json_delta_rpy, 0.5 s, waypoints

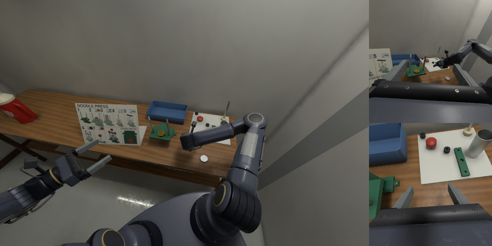R 488 -228 127, 58 -37 -72, -54 -84 0, 82. L 373 205 371, 51 -86 -7, -85 -51 12, 110. Base. Camera 47 -25 790, 64 -21 -74, -31 -95 0

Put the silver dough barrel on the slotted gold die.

{"right": {"position": {"x": 3.5, "y": -194.1, "z": -28.7}, "rotation": {"roll": -1.1, "pitch": -2.2, "yaw": -11.4}}, "left": {"position": {"x": 0.1, "y": -0.4, "z": 0.3}, "rotation": {"roll": 0.0, "pitch": -0.1, "yaw": 0.0}}}
